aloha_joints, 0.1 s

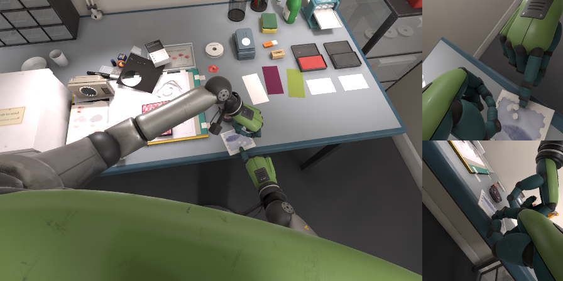R joints -15 31 -45 111 -46 -30 47, 352 -72 -22, 50 1 -87, 71 57 41, 0, tips 32 78 94, 29 110 121, 6 40 64, -10 38 59, -22 37 55. L joints 28 17 -51 90 60 -68 -48, 432 -31 24, 1 -2 -100, 4 100 -2, 0, tips 17 -39 106, 19 -52 107, 6 -44 70, -10 -40 63, -22 -40 57. Camera 107 14 681, 39 9 -92, 23 -97 0
[0.494, 0.303, -0.886, 1.575, 1.039, -1.194, -0.837, 0.00, 0.017, -0.039, 0.106, 0.019, -0.052, 0.107, 0.006, -0.044, 0.070, -0.010, -0.040, 0.063, -0.022, -0.040, 0.057, -0.269, 0.532, -0.787, 1.944, -0.804, -0.516, 0.814, 0.00, 0.032, 0.078, 0.094, 0.029, 0.110, 0.121, 0.006, 0.040, 0.064, -0.010, 0.038, 0.059, -0.022, 0.037, 0.055]

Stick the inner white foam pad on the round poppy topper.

[0.494, 0.303, -0.886, 1.574, 1.039, -1.195, -0.838, 0.00, 0.017, -0.040, 0.105, 0.019, -0.051, 0.107, 0.006, -0.044, 0.071, -0.010, -0.040, 0.063, -0.021, -0.040, 0.057, -0.252, 0.536, -0.805, 1.935, -0.774, -0.542, 0.789, 0.00, 0.032, 0.078, 0.094, 0.030, 0.095, 0.125, 0.006, 0.040, 0.064, -0.010, 0.038, 0.059, -0.022, 0.038, 0.056]
